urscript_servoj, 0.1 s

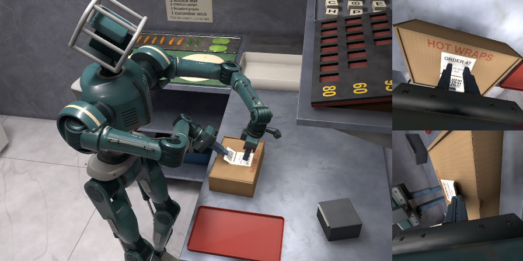R joints 79 -14 -113 100 -155 91 24, 390 156 981, 79 17 -59, -58 -12 -81, 0. L joints 75 35 -81 82 90 -96 59, 476 175 986, -25 -4 -97, 20 -98 -1, 25. Torso joints 491. Base. Camera 958 -998 2128, -40 67 -62, 88 47 -6
servoj([1.3853, -0.2367, -1.9807, 1.7406, -2.7104, 1.5880, 0.4195]) # right
rq_move(255) # right
servoj([1.3094, 0.6066, -1.4198, 1.4388, 1.5692, -1.6813, 1.0300]) # left
rq_move(196) # left
set_torso([0.491])
set_base([0.000, 0.000, 0.0000])

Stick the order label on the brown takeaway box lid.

servoj([1.3815, -0.2352, -1.9810, 1.7392, -2.7042, 1.5799, 0.4188]) # right
rq_move(254) # right
servoj([1.2892, 0.6069, -1.4332, 1.4325, 1.5520, -1.6474, 1.0223]) # left
